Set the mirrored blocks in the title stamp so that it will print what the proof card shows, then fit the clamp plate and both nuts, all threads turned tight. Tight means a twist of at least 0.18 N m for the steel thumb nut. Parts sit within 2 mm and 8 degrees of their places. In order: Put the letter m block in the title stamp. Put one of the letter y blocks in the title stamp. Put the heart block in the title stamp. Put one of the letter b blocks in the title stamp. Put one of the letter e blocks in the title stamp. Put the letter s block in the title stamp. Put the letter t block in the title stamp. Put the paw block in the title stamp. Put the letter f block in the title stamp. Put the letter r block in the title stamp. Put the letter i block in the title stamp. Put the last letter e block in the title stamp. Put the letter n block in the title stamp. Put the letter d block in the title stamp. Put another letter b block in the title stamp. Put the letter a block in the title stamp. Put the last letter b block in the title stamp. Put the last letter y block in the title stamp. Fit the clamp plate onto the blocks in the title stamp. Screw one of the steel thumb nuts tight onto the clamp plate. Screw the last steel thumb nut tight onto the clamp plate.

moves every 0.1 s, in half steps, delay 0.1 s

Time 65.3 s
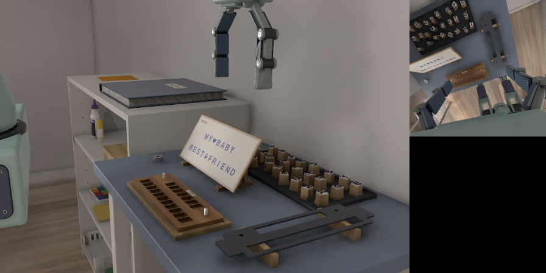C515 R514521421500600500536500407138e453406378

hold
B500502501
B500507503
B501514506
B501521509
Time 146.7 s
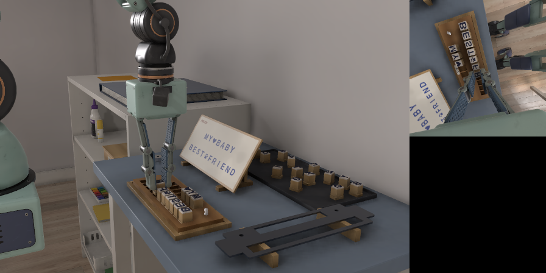C515 R479569437500600500410500455017e430432408

R500508500
R500510500
hold
hold
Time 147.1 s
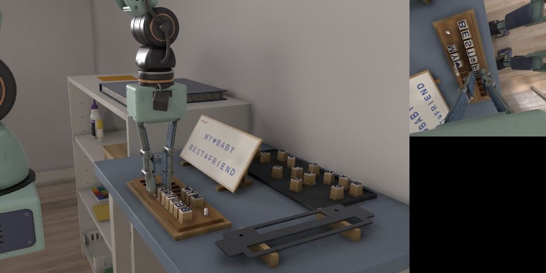C515 R479570437500600500411500455017e432432409

hold
R500500500500500500510
R500500500500500500508
hold
hold
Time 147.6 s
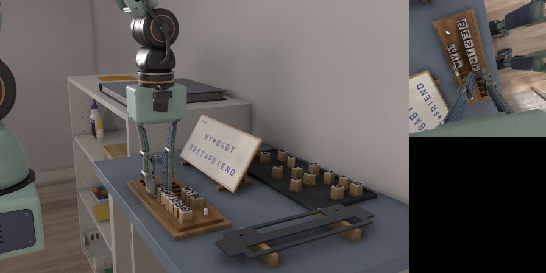C515 R479570437500600500411500455025e432432409

R503484502500494500500
R509454504500482500500
R526434512500462500500
R548432525500442500500
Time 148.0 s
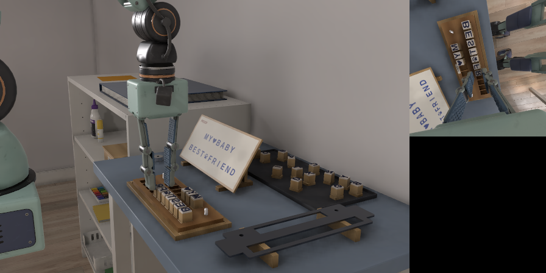C515 R480564437500600500415500447025e427431406

R568442535499432502500
R578452538499428502500
R582458540500426500500
R583464541502426501500
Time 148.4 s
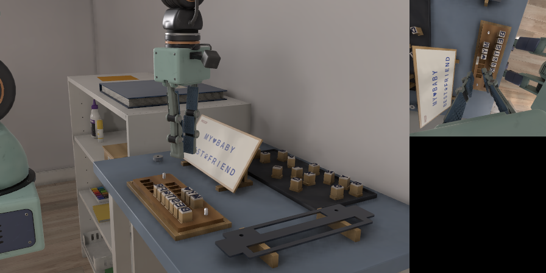C515 R495551445500600499452499412025e434432410

R583470541500426500500
R588476542501426498500
R589484543501426498500
R589494543501426498500
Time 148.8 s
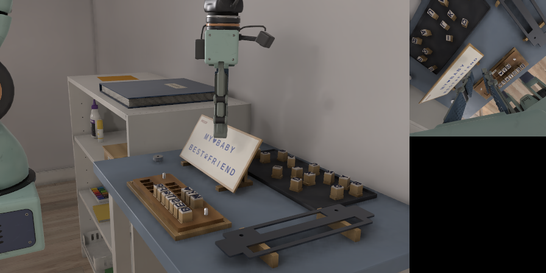C515 R513545454500600500505500400025e447437417

R588506544501428498500
R585518542501428498500
R578538538501426498500
R562562529501428498500
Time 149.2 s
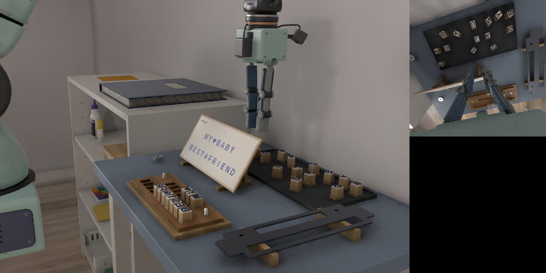C515 R532547463499600499556500417025e464447423

R543572522501436498500
R523572513501448498500
R508556506501466498500
R502534501501486498500
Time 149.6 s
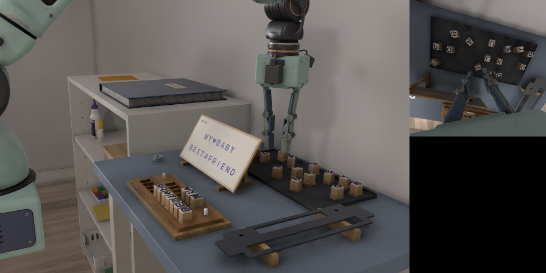C515 R540562467499600499586500449025e474456425

R498516499
hold
R500500500
hold
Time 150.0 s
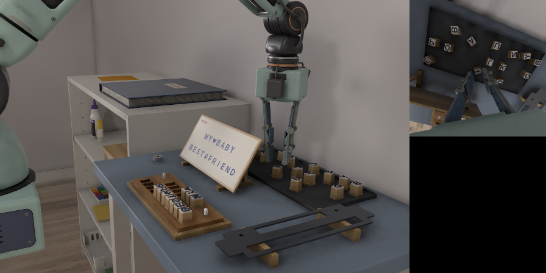C515 R540565467500600500588500452025e474456425

hold
R500510500
R501522498
R501528498
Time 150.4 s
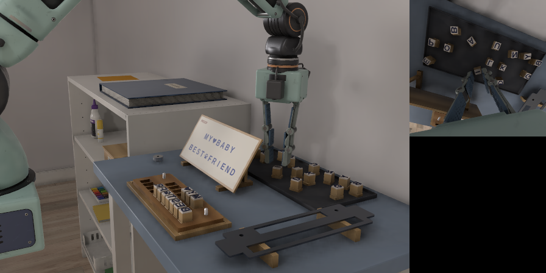C515 R540567467500600500588500452025e475457426

R500524500
R498516499
R500508500500500500484
hold
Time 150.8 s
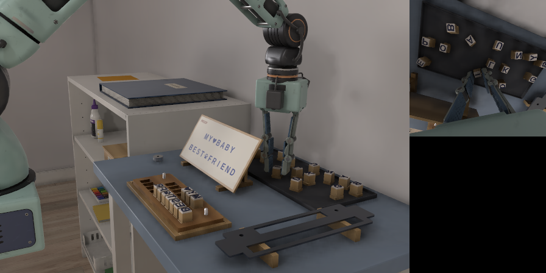C515 R540571467500600500588500452023e476458426

hold
hold
R500494500
R500464500500506500500
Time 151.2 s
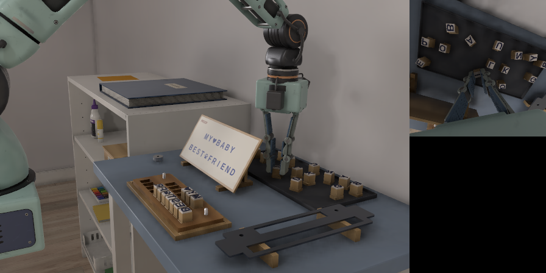C515 R540571467500600500588500452017e476458426

R498430499500518500500
R486406496500542500500
R475400491500564500500
R455408482499576502500
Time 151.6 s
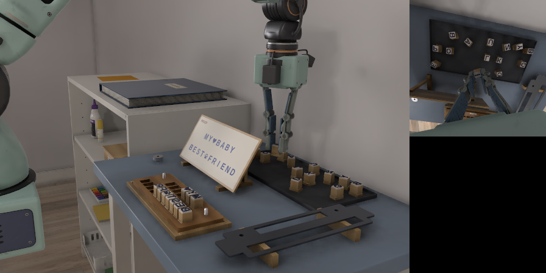C515 R538553466501600500570500428017e468450424

R434426473499578502500
R415448465499578502500
R404470460499576502500
R398492458499578502500
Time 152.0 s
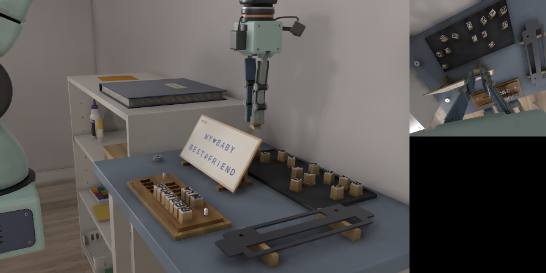C515 R520541459501600500519500402017e449439419

R400508460499578502500
R400520460499578502500
R404526460499576502500
R404536460499578502500
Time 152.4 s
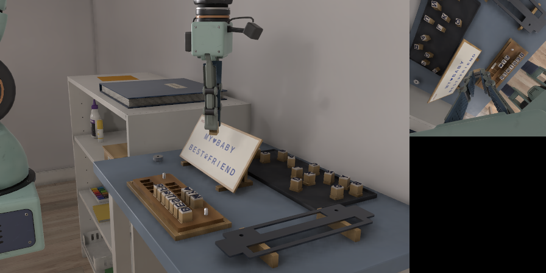C515 R499544450501600500462500407017e433432410

R407544462499578502500
R412556466499578502500
R423564471499574502500
R447572479502556501500
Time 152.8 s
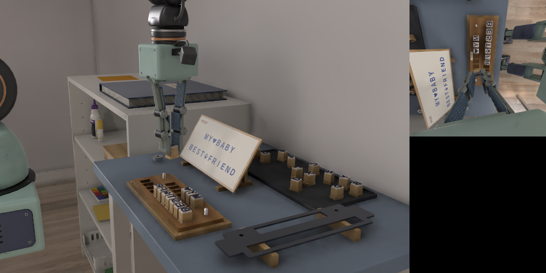C515 R480556442500600499418500443017e425431405

R473570489502532501500
R492550494
R498526499500504500500
R500508500
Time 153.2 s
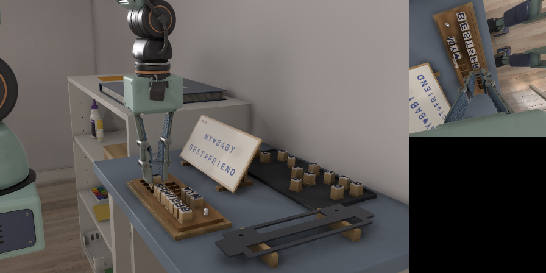C515 R477567441500600500410500455017e429432409

R500502500
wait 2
R500502500
R499506502
R499508502
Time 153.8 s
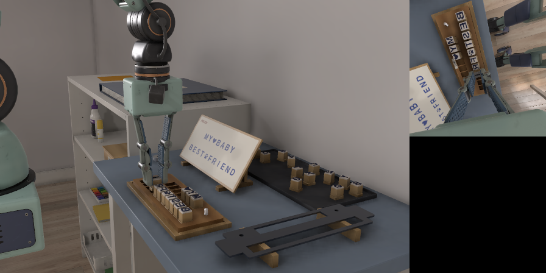C515 R477568441500600500410500456017e430432409

R500508500
R500508500
R500510500
hold
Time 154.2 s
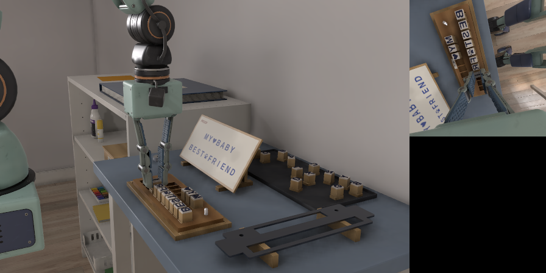C515 R477569441500600500411500455017e431432410

R500508500
hold
hold
R500500500500500500510
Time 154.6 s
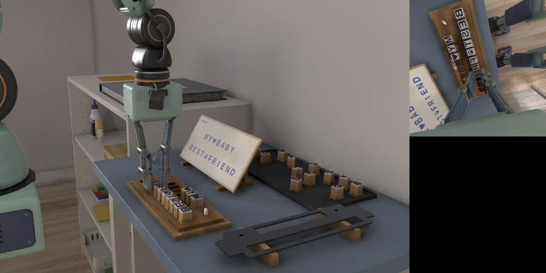C515 R477570441500600500410500455017e431432410

R500500500500500500508
hold
hold
R504484505500496500500
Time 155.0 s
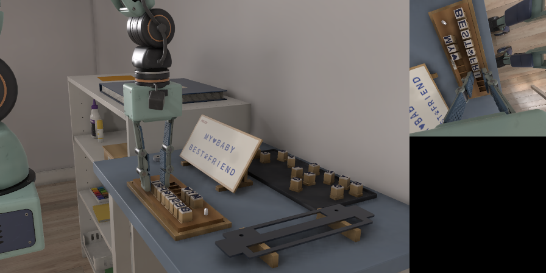C515 R477570441500600500410500455025e431432410

R511452512500488500500
R523432530500478500500
R539430550500470500500
R551440565499464502500
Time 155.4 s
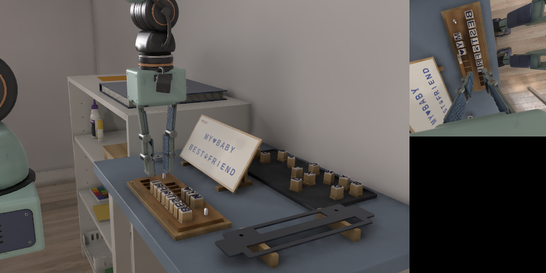C515 R480560446500600500416501445025e428431408

R556444571499460502500
R558448575500460500500
R560454576500460500500
R562460577500460500500
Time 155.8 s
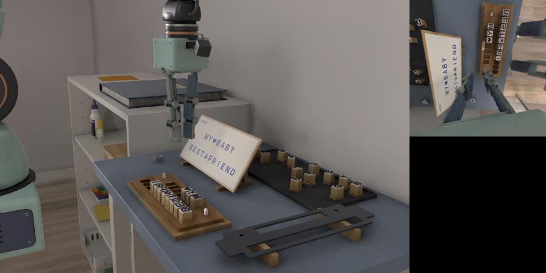C515 R492547461500600499435499424025e435434415

R563468578503462499500
R564476581503462499500
R564486581501462498500
R564504581501462498500
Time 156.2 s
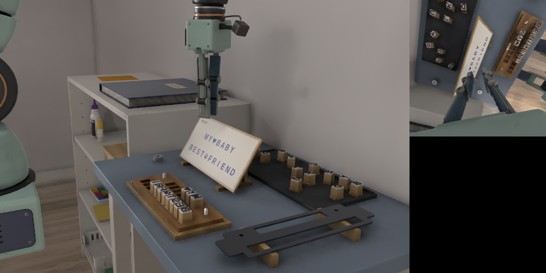C515 R506541478499600499460499408025e447440426

R561524579501462498500
R556550568501460498500
R544574553503460499500
R527586535503464499500
